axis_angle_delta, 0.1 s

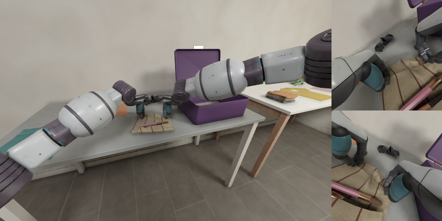R 910 -214 817, 5 11 -99, 100 -9 5, 0, tips 23 55 147, 30 69 151, 6 75 151. L 958 -59 817, 3 -11 -99, -97 23 -5, 0, tips 24 -53 148, 29 -71 152, 6 -75 151. Base. Head -16 28. Camera 278 -25 1212, 85 -24 -47, -28 -96 0

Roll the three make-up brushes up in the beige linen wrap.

right position: -0.2 0.0 -0.4; rotation: 0.43 0.83 -0.35 0.4; thumb: 0.0 0.3 0.0; index: -0.1 -0.4 0.0; middle: 0.0 -0.3 0.1
left position: -0.2 0.1 -0.4; rotation: 0.01 1.00 0.01 0.3; thumb: 0.0 -0.3 0.0; index: 0.0 0.5 -0.2; middle: 0.0 0.1 0.1
base: 0.0 0.0 0.0
